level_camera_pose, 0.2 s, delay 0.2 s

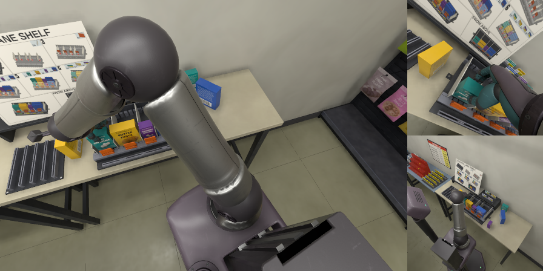R -387 597 363, 0 100 0, -32 0 95, 28, tips 15 25 124, 23 68 125, 6 68 125, -10 43 56, -22 42 51. Base. Camera 694, 0 86 51, 100 0 0
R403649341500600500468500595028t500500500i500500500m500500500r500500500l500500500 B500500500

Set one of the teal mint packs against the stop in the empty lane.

R403652340499600500468500595015t499500500i500499500m500499500
